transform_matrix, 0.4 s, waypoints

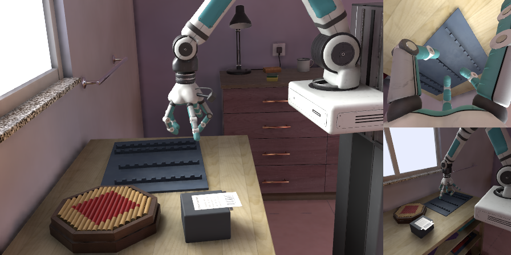R 511 -35 162, 3 -1 -100, 98 -18 3, 60, tips 0 -38 140, 112 -37 129, 22 31 140, -22 31 140, -113 -37 129. Base. Camera 649 1249 588, -11 -94 -31, -99 13 -4
matrix: 0.184 0.983 0.028 0.511 0.983 -0.184 -0.007 -0.035 -0.002 0.029 -1.000 0.162; gripper: 0.060; thumb: 0.000 -0.038 0.140; index: 0.112 -0.037 0.129; middle: 0.022 0.031 0.140; ring: -0.022 0.031 0.140; little: -0.113 -0.037 0.129
base: 0.000 0.000 0.000

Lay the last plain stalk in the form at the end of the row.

done
